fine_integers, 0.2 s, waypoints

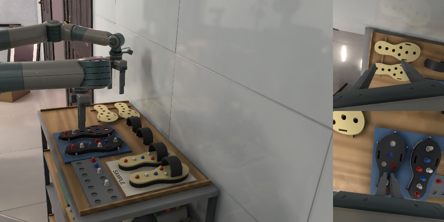R 499 -82 67, -1 0 -100, -1 -100 0, 12. L 746 181 134, 0 0 -100, 32 -95 0, 90. Base. Camera 173 -1457 726, 44 81 -38, 89 -45 7
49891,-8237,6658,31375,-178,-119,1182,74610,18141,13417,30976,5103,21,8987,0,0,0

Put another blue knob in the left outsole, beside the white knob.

50126,-7525,5172,31437,-175,-35,0,74605,18097,13478,30987,5103,28,8987,3,6,2
